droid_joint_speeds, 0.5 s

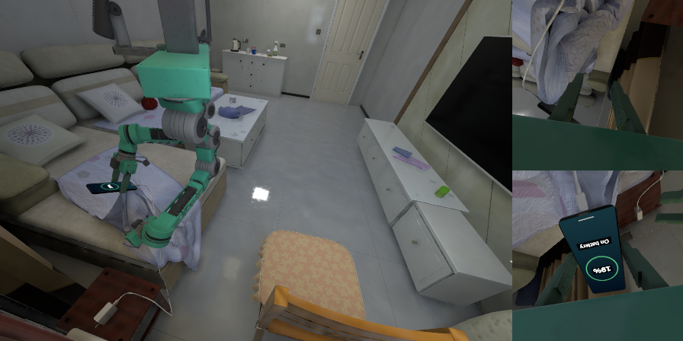R joints -56 -25 68 75 26 -107 49, 329 189 728, 39 32 -86, -64 77 0, 74. L joints 65 -50 36 107 104 -131 -45, 263 338 619, 64 -53 -56, 63 78 -3, 46. Torso joints 56. Base. Camera -94 864 1334, -21 -75 -63, -98 20 9

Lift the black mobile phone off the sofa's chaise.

[0.00, 0.00, 0.00, 0.00, 0.00, 0.00, 0.00, 0.38, -0.29, -0.20, 0.23, -0.04, 0.58, -0.59, 0.25, 0.55, 0.000, 0.000, 0.000, 0.000]
